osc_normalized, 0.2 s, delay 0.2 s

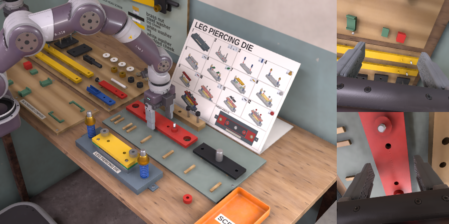R 500 -383 28, -1 0 -100, 100 -1 -1, 72. L 371 217 157, 1 0 -100, 0 100 0, 94. Base. Camera -284 -1207 934, 56 56 -61, 71 -71 0

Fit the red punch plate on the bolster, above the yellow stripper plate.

[0.000, 0.000, 0.000, 0.000, 0.000, 0.000, -0.52, 0.000, 0.000, 0.000, 0.000, 0.000, 0.000, -1.00, 0.000, 0.000, 0.000]
